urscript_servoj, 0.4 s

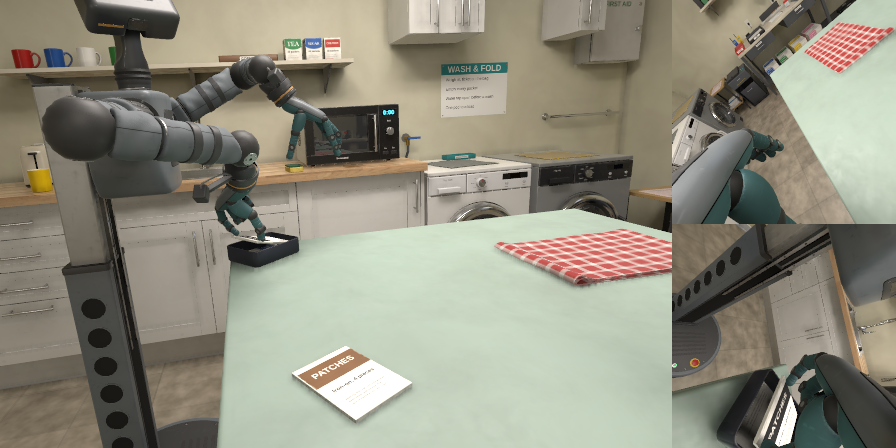R joints 65 91 -79 135 120 -59 -107, 265 -176 920, 35 24 -90, -62 78 -3, 45, tips 16 6 121, 16 87 118, 6 45 63, -10 43 56, -22 41 51. L joints 119 14 -97 103 -100 83 -90, 439 -40 1070, 0 0 -100, -100 0 0, 96, tips 15 12 123, 21 -106 124, 4 -106 125, -13 -107 122, -28 -104 102. Torso joints 716. Camera 275 -1057 1149, 19 95 -24, 98 -21 -6
servoj([1.1411, 1.5907, -1.3750, 2.3507, 2.0877, -1.0215, -1.8727]) # right
rq_move(135) # right
set_thumb([0.016, 0.006, 0.121]) # right
set_index([0.016, 0.087, 0.118]) # right
set_middle([0.006, 0.045, 0.063]) # right
set_ring([-0.010, 0.043, 0.056]) # right
set_little([-0.022, 0.041, 0.051]) # right
servoj([2.0682, 0.2373, -1.6928, 1.7903, -1.7480, 1.4513, -1.5667]) # left
rq_move(0) # left
set_thumb([0.015, 0.012, 0.123]) # left
set_index([0.021, -0.106, 0.124]) # left
set_middle([0.004, -0.106, 0.125]) # left
set_ring([-0.013, -0.107, 0.122]) # left
set_little([-0.028, -0.104, 0.102]) # left
set_torso([0.716])

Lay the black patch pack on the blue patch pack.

servoj([1.1126, 1.5776, -1.3972, 2.3404, 2.0583, -0.9894, -1.8899]) # right
rq_move(176) # right
set_thumb([0.016, 0.023, 0.119]) # right
set_index([0.017, 0.069, 0.116]) # right
set_ring([-0.011, 0.043, 0.055]) # right
set_little([-0.021, 0.041, 0.051]) # right
